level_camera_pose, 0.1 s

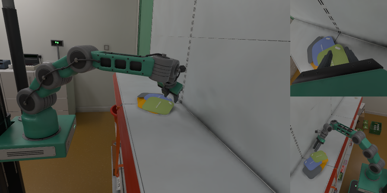R 154 293 862, 22 71 67, 80 27 -54, 50. Camera 1417, 2 33 95, 100 -6 0
R539573465522571567580527446050

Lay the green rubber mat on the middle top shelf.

R539574466522569569578529445050
